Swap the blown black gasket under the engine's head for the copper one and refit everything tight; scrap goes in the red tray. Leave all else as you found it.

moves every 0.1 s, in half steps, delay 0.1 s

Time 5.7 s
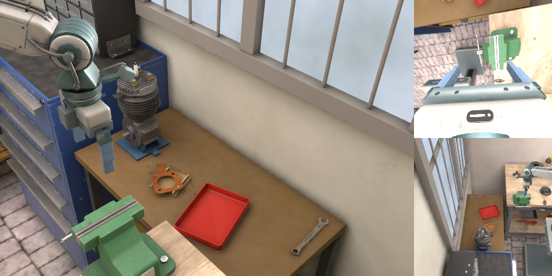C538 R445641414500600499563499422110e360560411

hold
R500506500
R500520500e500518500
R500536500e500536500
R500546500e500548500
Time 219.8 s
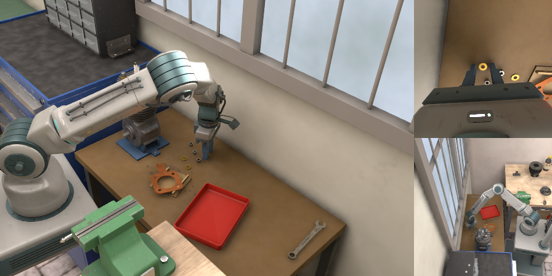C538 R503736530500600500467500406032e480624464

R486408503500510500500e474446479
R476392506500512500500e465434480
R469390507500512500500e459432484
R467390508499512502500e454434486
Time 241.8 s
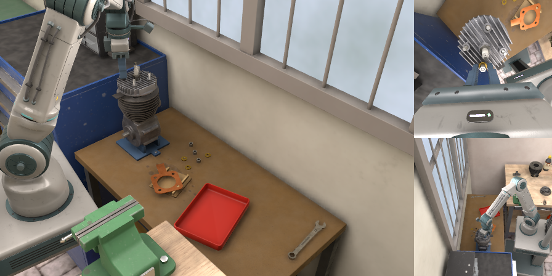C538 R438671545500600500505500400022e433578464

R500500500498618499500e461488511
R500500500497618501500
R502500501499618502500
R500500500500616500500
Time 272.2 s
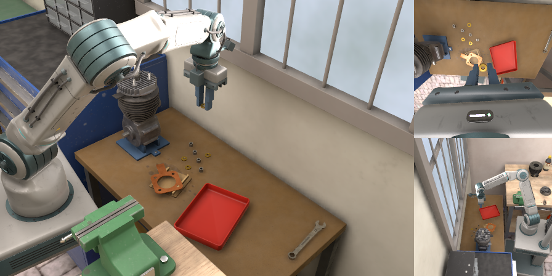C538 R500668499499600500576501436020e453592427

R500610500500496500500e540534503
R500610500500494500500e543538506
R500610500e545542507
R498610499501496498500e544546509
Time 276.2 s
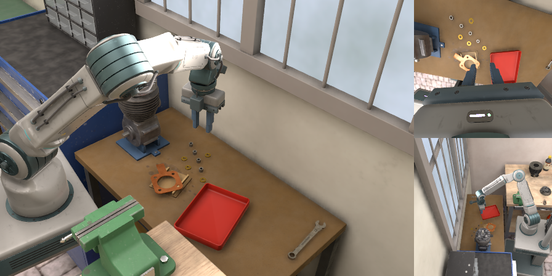C538 R498685501500600500588500452032e459597427

R461402534500492500524e468470511
R450414545499492502500e470472521
R438424553500492500500e471470530
R429438562500492500500e475474536
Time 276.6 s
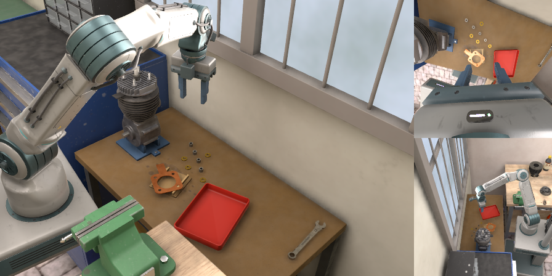C538 R491665507500600500590500457056e451590430

R423452565500492500500
R419466569499492502500
R416476572499492502500
R415488574500494500500e492490553
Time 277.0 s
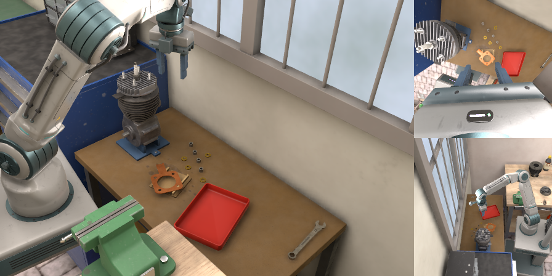C538 R475654520500600500593500462056e446585438

R415494574500494500500
R415500574502494501500
R418502573502494501500
R433516556500494500500e502506550
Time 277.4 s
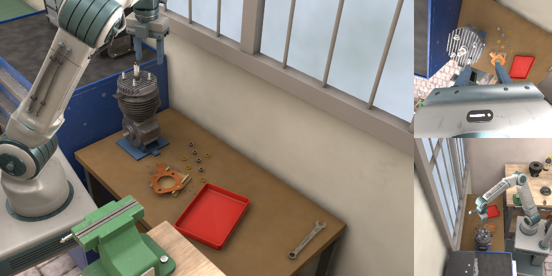C538 R458652536500600500594500467056e444583450

R455530538
R480530518
R493518506502498501500
hold
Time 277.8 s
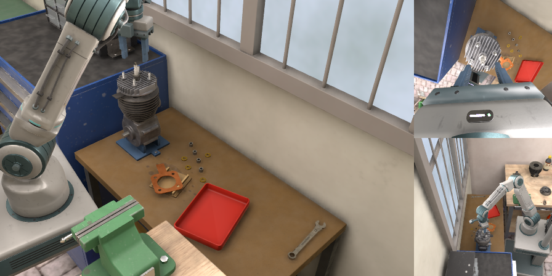C538 R448657545500600500595500469056e445584458

hold
hold
hold
hold
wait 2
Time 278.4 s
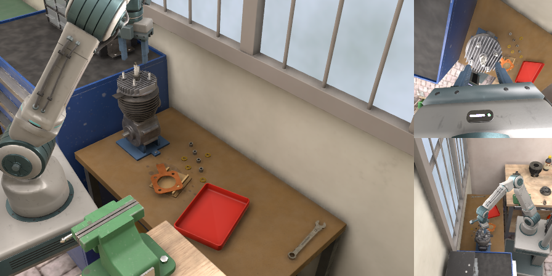C538 R448658545500600500595500470056e445584458

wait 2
R502518501
R502534501500500500475
R502548501
R500552500
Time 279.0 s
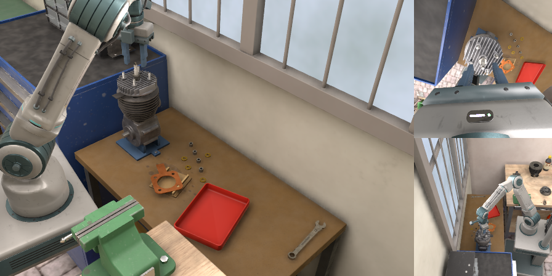C538 R448662545500600500595500470031e446585459

R500546500500502500500
R500536500
R500518500500500500500
hold
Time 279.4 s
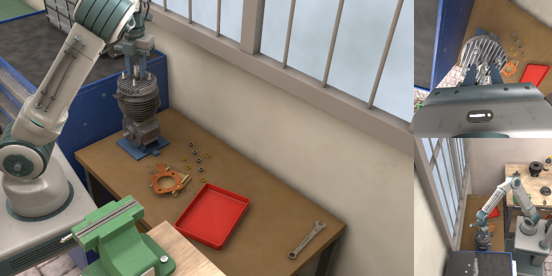C538 R448671545500600500595500469031e448586461

hold
R500500500500500500469
Re507504498
hold
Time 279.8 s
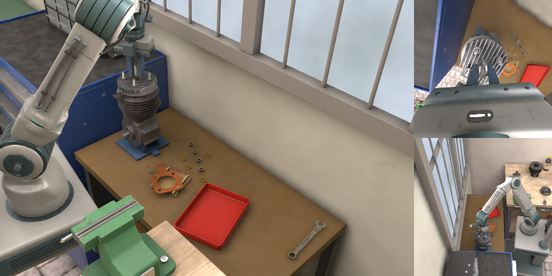C538 R448671545500600500595500470019e448587461

hold
hold
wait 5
R498488499
R498474499
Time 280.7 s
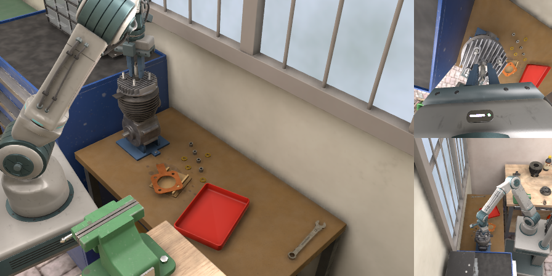C538 R448671545500600500595500470020e449587461

R500460500
R500452500
R500452500
R500452500
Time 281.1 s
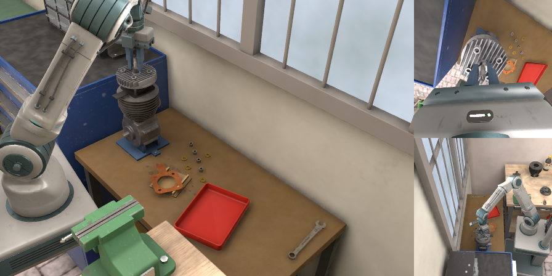C538 R448663545500600500595500470020e447585459

R503452499
R513452494500502500500e495496490
R545462479500506500500
R575476463500506500500
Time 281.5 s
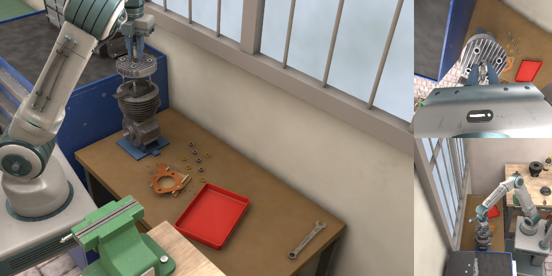C538 R450654544500600500595500469020e444583458

R597488450500508500500
R602494448500508500500e524512460
R602498447500508500500e528518462
R602500447500506500500e528520466
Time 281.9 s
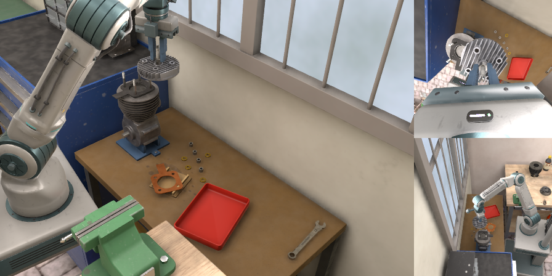C538 R469652534500600500593500464020e447585450

R602500447501506498500e524520471
R602500447501508498500e527520474
R602508447500508500500
R601516449500508500500
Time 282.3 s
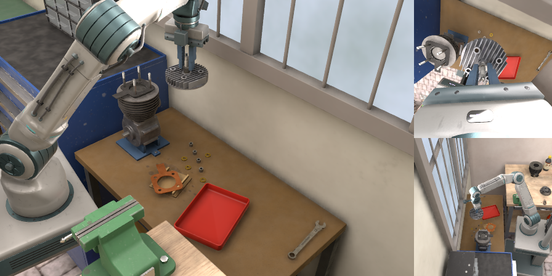C538 R490653523500600500591500459020e453589444

R599530450500508500500
R594540453500510500500e538538485
R586556456500510500500e541542484
R575570461501510498500e540544486
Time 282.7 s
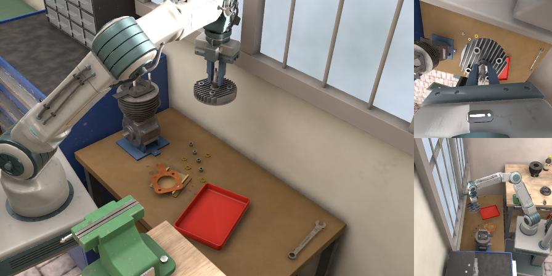C538 R510660513499600500588501453020e460596440

R562584466501510498500
R551594473500510500500
R538602480500510500500
R526608489500510500500e536546497
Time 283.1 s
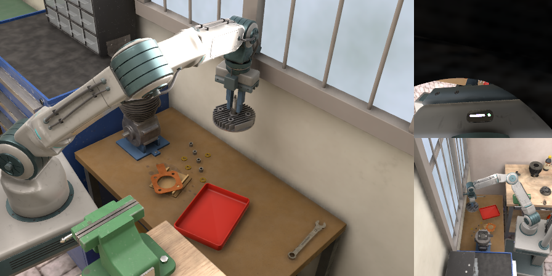C538 R522678507499600500585501447020e468605438

R516610493500508500500e535548499
R508610497500508500500e532548502
R503610499500508500500e528546505
R498608499500508500500e528546506
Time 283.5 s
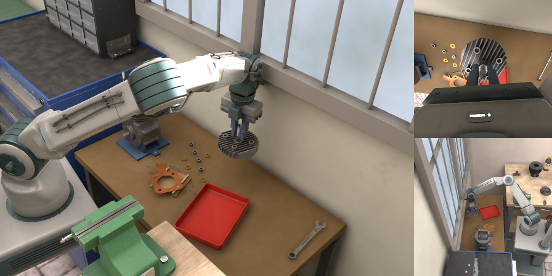C538 R525702505500600500582500442020e475614437

R498600499500506500500e526544510
R498586499500504500500e522542509
R498564499e517534507
R500546500500502500500
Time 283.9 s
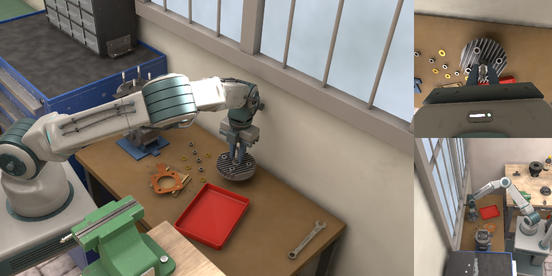C538 R525722505499600500579500439020e481624439

R500530500
R500518500
R498508499
R498502499
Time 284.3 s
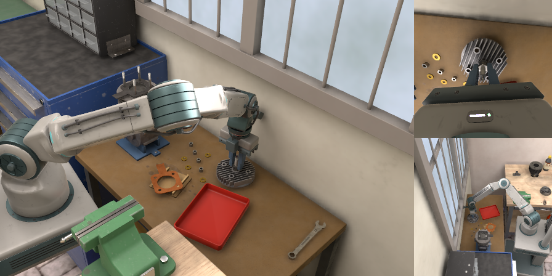C538 R525728505499600500579500439020e483628440

R500502500
hold
hold
R500498500
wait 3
R500500500500500500513
hold
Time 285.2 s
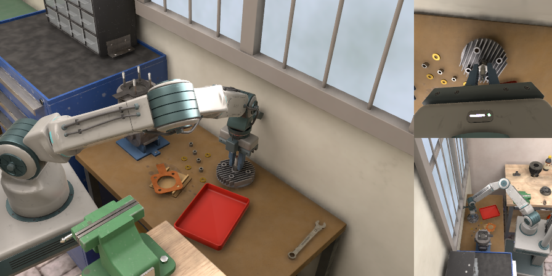C538 R525728505500600500579500439020e482628440

hold
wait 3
R500486500
R500470500
R498452499
